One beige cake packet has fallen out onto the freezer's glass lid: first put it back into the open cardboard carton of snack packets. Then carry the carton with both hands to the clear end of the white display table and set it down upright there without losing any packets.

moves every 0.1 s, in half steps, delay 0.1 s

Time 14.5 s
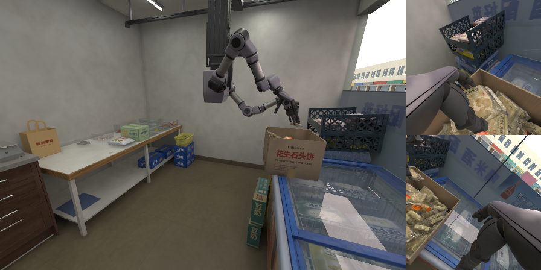C516 R633538512500600500596500471096t515488623i526605624m505606625r484606622l460602603e549436502 L697571586519593469430491429077t515499625i525409626m505405626r485405621l463411609e604552626

Li502505501r496502500l502502501
Li503505500r496502500l502503501
Li503505500r496502500l503504501
Li503505500r496502501l503504501
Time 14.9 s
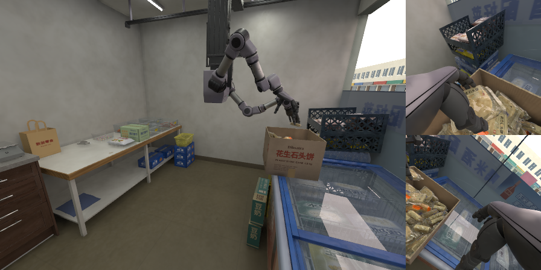C516 R633538511500600500596500471096t515488623i526605624m505606625r484606622l460602603e549436502 L697571586519593469430491429077t515499625i525409626m505405626r485406621l463411609e604552626

Li503505501r496502501l503503501
Li503505501r496502500l502502501
L500504500i503505501r496501500l503503501
L500512500i503505500r496501500l503504501
L502526501i503505500r496501500l503504501
L504546501500498500500i503505500r496501500l503503501
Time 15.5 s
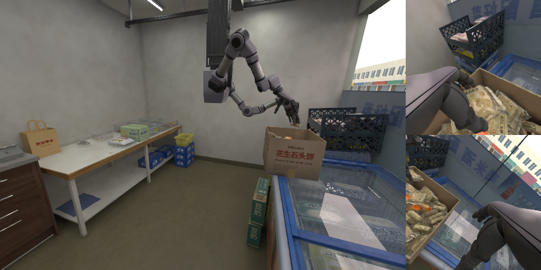C516 R633538511500600500596500471096t515488623i526605624m505606625r484606622l460602603e549436502 L697572586519593469430491429077t515499625i525409626m505405626r485405621l463411609e604553626

L505564503i503505501r496502500l503502501
L504580501500498502500i503505501r496502500l503503501
L505582503500498502500i503505501r496502500l503504501
L504572501i503505500r496502500l503504501
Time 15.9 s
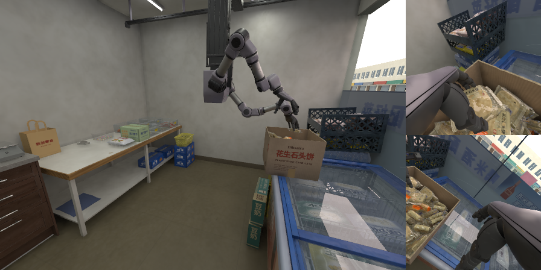C516 R633538512500600500596500471096t515488623i526605624m505606625r484606622l460602603e549436502 L698586586519593470431490428077t515499625i525409626m505405626r485406621l463411609e603555628

L502558501t499479500i503505500r496502500l503503501
L500544500i503505500r496502501l503502501
L500532500i503505501r496502501l503503501
L500520500i503505501r496502500l503504501
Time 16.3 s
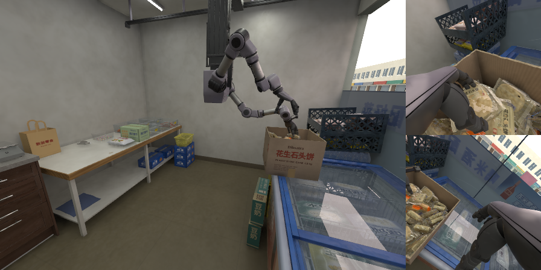C516 R633538512500600500596500471096t515488623i526605624m505606625r484606622l460602603e549436502 L698597586519593470432490428077t515499625i525409626m505405626r485406621l463410609e603556630

L500514500i503505501r496501500l503504501
Li503505500r496501500l503503501
Li503505500r496502500l503503501
Li503505500r496501500l503503501
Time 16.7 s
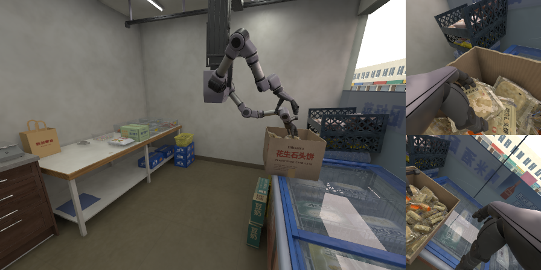C516 R633538511500600500596500471096t515488623i526605624m505606625r484606622l460602603e549436502 L698600586519593470432490428077t515499625i525409626m505405626r485405621l463411609e603556630

Li503505501r496501500l503503501
L500498500t499488500i502503500m500506500r498501500l502502501
L500496500t500498500i500501500m500501500l500501500
L500494500t500501500i500499500m500499500r500499500l500499500
L500494500
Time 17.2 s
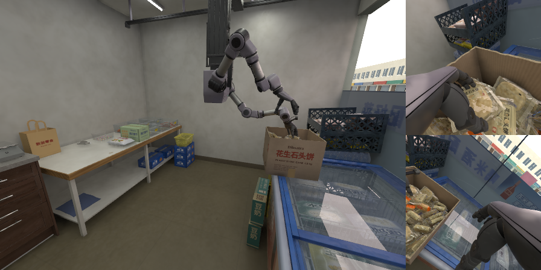C516 R633538511500600500596500471096t515488623i526605624m505606625r484606622l460602603e549436502 L698599587519593470432490428078t515500624i525409626m505405626r485406621l463411609e603556630

L500494500t499500500i500498500m500499500r500498500
L500494500m500499500r500498500l499497499
L500492500t500505500i500495500m500496500r500495500l499494498
L500486500t500508500i501492500m500493500r499493500l498490496
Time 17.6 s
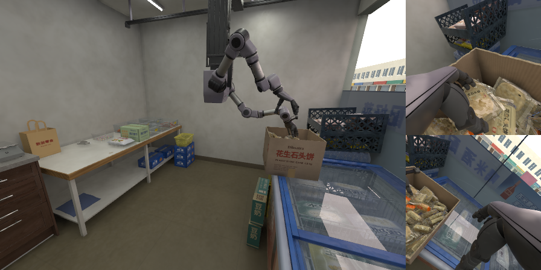C516 R633538511500600500596500471096t515488623i526605624m505606625r484606622l460602603e549436502 L698598586519593470432490428080t515501624i525407626m505404626r485404621l463410609e603556630

L500474500i501493500m500495500r500495501
L500454500
L500438502500498500500i500499500
L501426504
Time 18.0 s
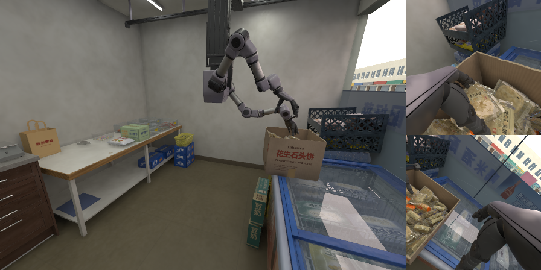C516 R633538511500600500596500471096t515488623i526605624m505606625r484606622l460602603e549436502 L698593587519593470432490428095t515509624i525399626m505398626r484397622l461402605e603556629

L499426513498494500500
L494436528498486500500
L490460546496478499500
L488478562493472498500
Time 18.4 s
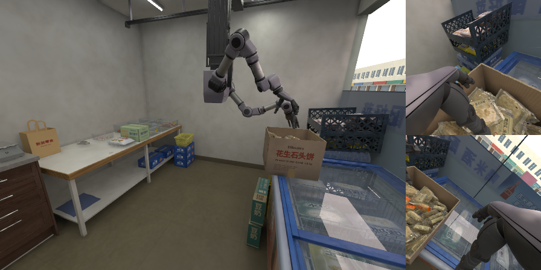C516 R633538511500600500596500471096t515488623i526605624m505606625r484606622l460602603e549436502 L698578589520593469435489424096t515509624i526398626m505398626r484397622l461402605e604554628

L487492573493466498500
L486496578493464498500
L487498573493464498500
L487500567494468499500
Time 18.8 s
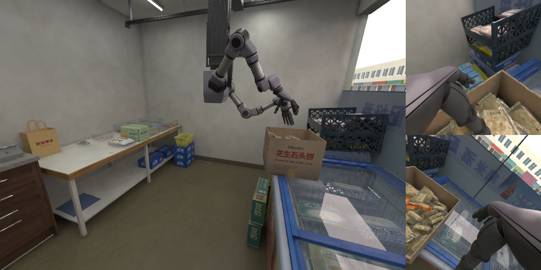C516 R633538511500600500596500471096t515488623i526605624m505606625r484606622l460602603e549436502 L696575603529591470453486413096t515509624i526398626m505398626r484397622l461402605e602559633

L490498554494474499500
L492500537496482499500
L497500521498488500500
hold
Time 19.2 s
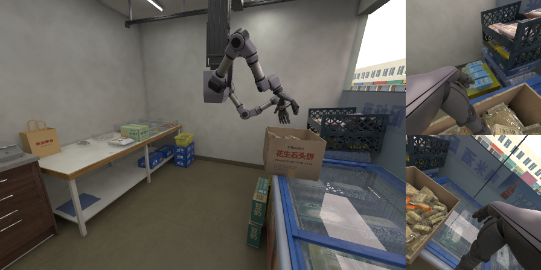C516 R633538512500600500596500471096t515488623i526605624m505606625r484606622l460602603e549436502 L694575615536589472471483406096t515509624i526398626m505398626r484397622l461402605e601562639

L500498502
hold
hold
hold
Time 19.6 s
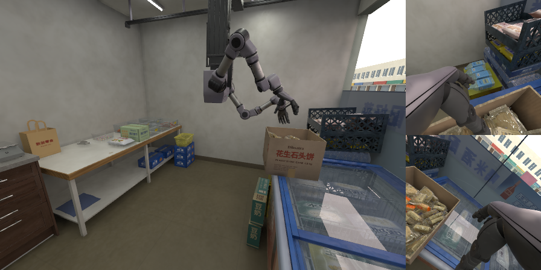C516 R633538511500600500596500471096t515488623i526605624m505606625r484606622l460602603e549436502 L694575616536589473473482405096t515509624i526398626m505398626r484397622l461402605e602562639

R498500500502500500500
R496500501504498501500
R494500501508498500500
R493500504511496502500
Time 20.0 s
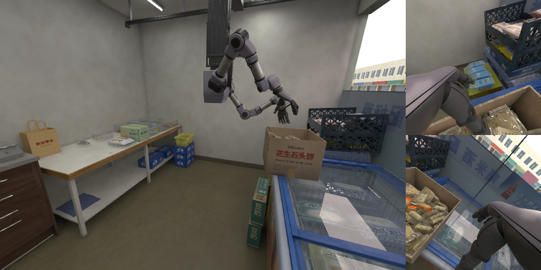C516 R632538512500600502596501472096t515488623i526605624m505606625r484606622l460602603e548436501 L694575616536589473473482405096t515509624i526398626m505398626r484397622l461402605e602562639

R489500505515494501500
R487498507520492499500
R486496510524490496500
R487492513527488493500
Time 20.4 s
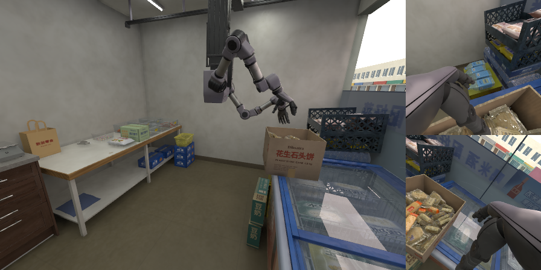C516 R630538513500599514597504476096t515488623i526605624m505606625r484606622l460602603e543439496 L694575616536589473473482405096t515509624i526398626m505398626r484397622l461402605e602562639

R490486517531486491500
R490480519534486486500
R493474520536484479500
R495466522538484470500
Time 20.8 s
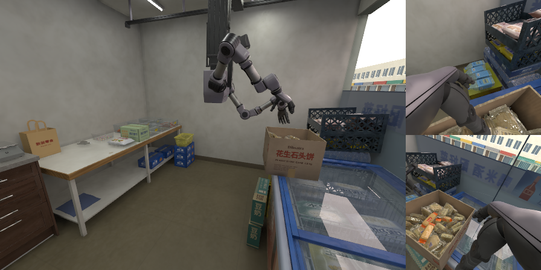C516 R628534518506593535599499486096t515488623i526605624m505606625r484606622l460602603e534446489 L694575616536589473473482405096t515509624i526398626m505398626r484397622l461402605e602562639

R498456519540484461500
R501446514540488453500e439580459
R503438505541492447500e441586467
R503430497539498439500e442598471
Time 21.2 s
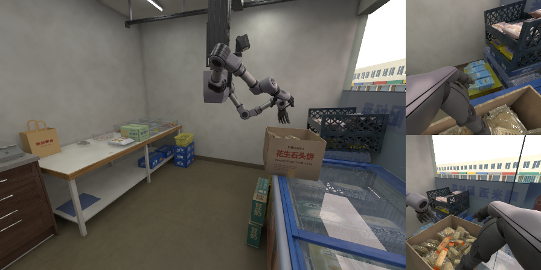C516 R629524522525576560596474493096t515488623i526605624m505606625r484606622l460602603e521460481 L694575616536589473473482405096t515509624i526398626m505398626r484397622l461402605e602562639

R504422483539506433500
R501422469536516429500
R496426451536528429500e454626490
R492432434536540429500e459634500
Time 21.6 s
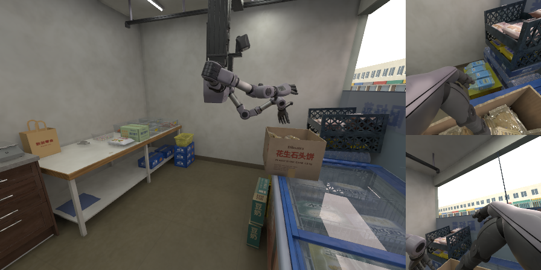C516 R631507518558538572573436476096t515488623i526605624m505606625r484606622l460602603e510480476 L694575616536589473473482405096t515509624i526398626m505398626r484397622l461402605e602562639

R487444421536550436500e471632507
R482462408538560444500e480636517
R478486400542570453500e487640532
R475512397545576466500
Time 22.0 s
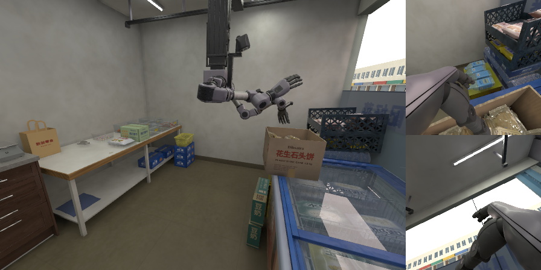C516 R629495501587490548525424439096t515488623i526605624m505606625r484606622l460602603e503507477 L694575616536589473473482405096t515509624i526398626m505398626r484397622l461402605e602561639

R472538400551580481500
R470568402557584497500
R469600413563584515500
R471626433568578533500
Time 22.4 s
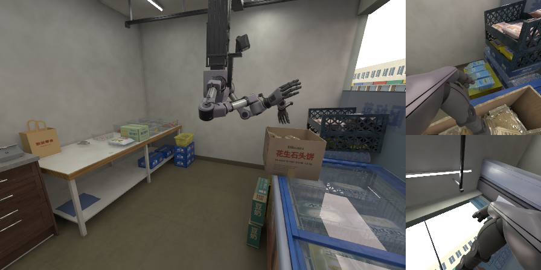C516 R623504478595474486474451416096t515488623i526605624m505606625r484606622l460602603e504534486 L694575616536589473473482405096t515509624i526398626m505398626r484397622l461402605e602562639

R479638456569568545500
R494640477566554550500
R514630497561538549500
R532614513556526544500
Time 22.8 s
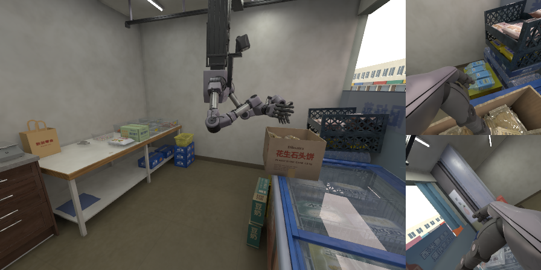C516 R619533468580519444447479418096t515488623i526605624m505606625r484606622l460602603e516556501 L694575616536589473473482405096t515509624i526398626m505398626r484397622l461402605e602562639

R548594527549516540500
R561578539543506535500
R570562551540498529500
R575550562535494526500
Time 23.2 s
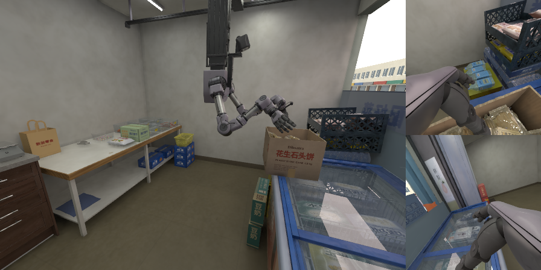C516 R629553474565557450444492418096t515488623i526605624m505606625r484606622l460602603e537568517 L694575616536589473473482405096t515509624i526398626m505398626r484397622l461402605e602562639

R578542576535488524500
R575532581532484523500
R569520582528482520500 L500500500
R566512585525480519500
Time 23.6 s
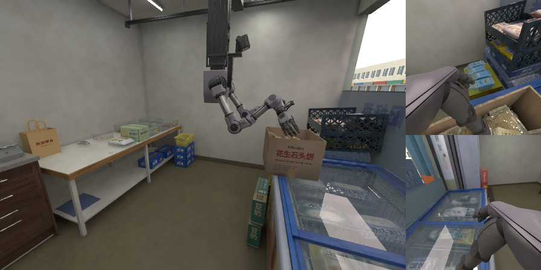C516 R645562491557577472451504413096t515488623i526605624m505606625r484606622l460602603e557568532 L694575616536589473473482405096t515509624i526398626m505398626r484397622l461402605e602562639

R560506586523480517500
R553498582518478516500
R545496574515480513500
R536494563513482509500
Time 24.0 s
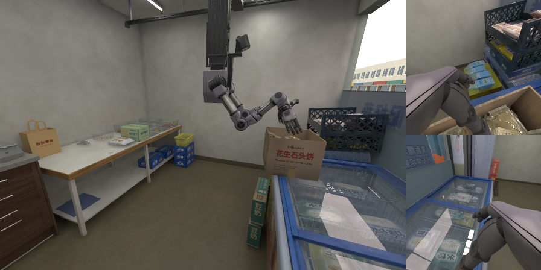C516 R656563509550586491464512408096t515488623i526605624m505606625r484606622l460602603e571564544 L694575616536589473473482405096t515509624i526398626m505398626r484397622l461402605e602562639

R527494551510486508500
R521494542510488506500
R515496529
R508496515502496501500
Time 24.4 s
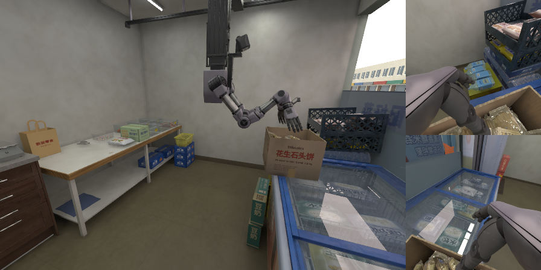C516 R662563519545589502472517406096t515488623i526605624m505606625r484606622l460602603e577561550 L694575616536589473473482405096t515509624i526398626m505398626r484397622l461402605e602562639

hold
hold
hold
hold
R503512503t500502501i500498501m500498500r500498500l500498501 L500506500t500497500i500501500m500501499r500502500l501502501
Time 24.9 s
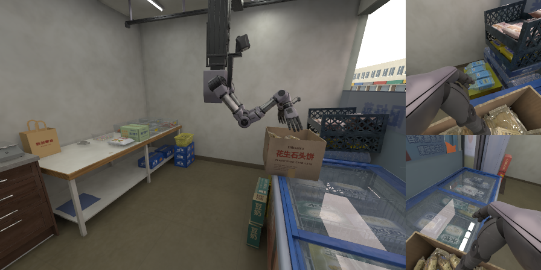C516 R662562520545589503472517405096t515488623i526605624m505606625r484606622l460602603e578560551 L694575616536589473473482405096t515509624i526398626m505398626r484397622l461402605e602562639

R508528508t500505501i499495501m500494500r501494500l501496502 L500514500t500494500i500505500m500505500r500505500l501505502
R516552515t500508501i499491501m500491500r501491500l501494503 L500528500t500491500i499508500m500508500r501508500l502507503
R521572520t500510501i499490500m500490500r501490500l501494503 L500538500t500490500i499509500m500510500r501510500l502508503
R519582520t500511500i499490500m500489500r501490500l501494503 L500548500t500490500i499509500m500511500r501511500l502507501
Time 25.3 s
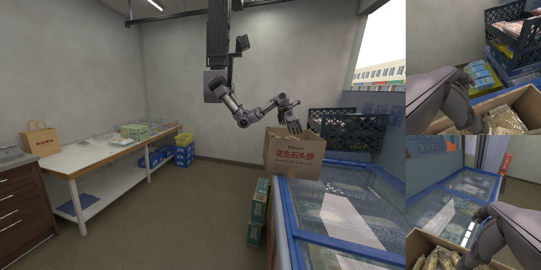C516 R664569522545589503472517405088t515495624i525597626m505599625r485598622l461597606e577561553 L694578616536589473473482405081t515501624i525405626m505404625r485404622l463410609e601562640

R514582515t500511500i499491500m500489500r501490500l501493503 L500552500t500489500i499510500m500511500r501511500l502509500
R508576508t500511500i499490500m500489500r501490500l502492502 L500556500501502498500t500489500i499510500m500511500r501510500l502509499
R505570503t500510500i499490500m500489500r501489500l502491501 L502552500t500489500i499510500m500511500r501510500
R500566502t500511500i499489500m500489500r501489500l502491500 L500552500t500490500i499510500m500511500r501510500l501506499
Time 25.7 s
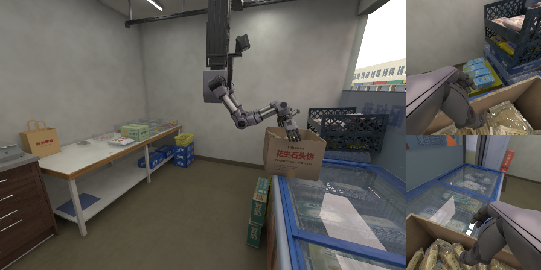C516 R667586525545589503472517405061t515509625i524584626m505585625r486585622l464587609e574564557 L694589616536589473472483405054t515487624i524418626m505418625r486418622l465422609e598564641

R500560500t500510500i499490500m500489500r501489500l502491500 L500544500t500491500i499511500m500507500r501510500
R500546500t500509500i500495500m500495500r500495500l502490500 L500532500t500498500i499506500m500505500r500505500l501505500
R500532500t500502500i500495500m500495500r500495500l501495500 L500520500t500497500i500504500m500504500r500504500
R500514500t500503500i500496500m500496500r500496500l501495500 L500508500t500497499i500504499m500502499
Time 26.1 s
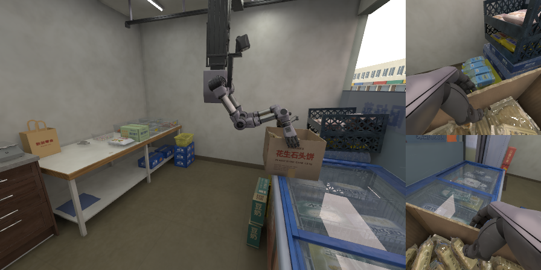C516 R667597525545589503472517405039t515520625i523574626m505574625r487574622l466575609e571565557 L694597616537589473472483405036t515479624i523429626m505428625r487428622l467428609e597566642

Ri500497500m500499500 Lt501487497i499508498m500503499
Rt501515497i499492498m500497499 Lt500499500i500500499m500501500
Rt500502500i500499500m500499500 Lt500496500i500501500m500502500
Ri500499500r500498500l500498500 Lt500504502i500499501m500500501r500502500l500502500
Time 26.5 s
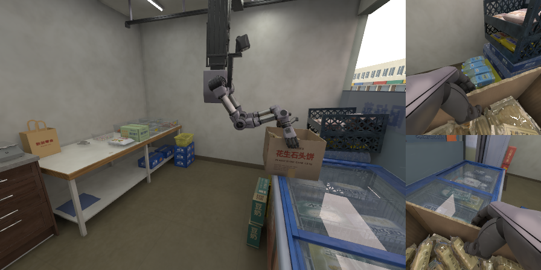C516 R667598525545589503472517405025t516528623i522567625m505570625r487570622l467571609e571566557 L694598616537589473472483405025t515472623i522433624m505431625r487430622l467429609e596566642

Rt499498501i500498501m500496501r500495500l501495500 Lt500499501i500502501m500504501r501506500l501505500
Rt499504500i500495500m500495500r500495500 Lt500497500i500504500m500504500
Ri500495500m500495500r500495500l501495500 Lt500495500i500505500m500506500r501506500l501505500
Rt500505500i499494500m500494500r500495500l501495500 Lt500495500i500505500m500506500r501506500l501504500
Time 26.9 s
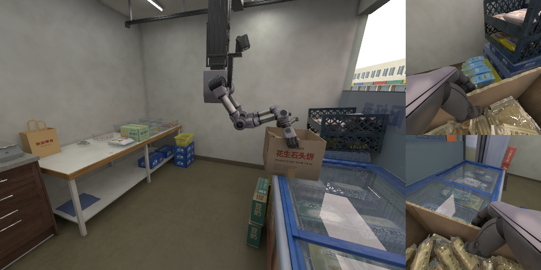C516 R667598525545589503472517405022t515528624i522564625m505566625r488566622l468567609e571566557 L694598616537589473472483405021t515471624i522436625m505435625r488436622l468433609e596566642

Rt500504500i500495500m500495500r500495500l501495500 Li500504500m500505500r501506500l501504500
Rt500504500i499494500m500494500r500495500l501495500 Lt500496500i500505500m500506500r501506500l501504500
Rt500504500i499494500m500494500r500495500l501495500 Lt500495500i500505500m500506500r501506500l501504500
Rt500504500i499494500m500494500r500495500l501495500 Lt500495500i500505500m500506500r501506499l501504500
